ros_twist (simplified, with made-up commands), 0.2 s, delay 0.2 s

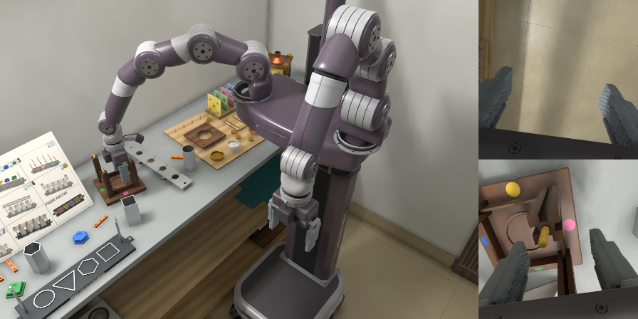R 398 -518 103, 1 0 -100, 27 96 0, 66. L 389 207 332, 0 0 -100, 0 100 0, 94. Base. Camera 946 536 1108, -57 -50 -65, -66 75 -1

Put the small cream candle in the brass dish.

right_twist: {linear: {x: -0.098, y: 0.025, z: 0.171}, angular: {x: -0.02, y: 0.01, z: -0.36}}
right_gripper: {position: 0.066}
left_twist: {linear: {x: 0.000, y: 0.000, z: 0.000}, angular: {x: 0.00, y: 0.00, z: 0.00}}
left_gripper: {position: 0.094}
cmd_vel: {linear: {x: 0.000, y: 0.000}, angular: {z: 0.00}}
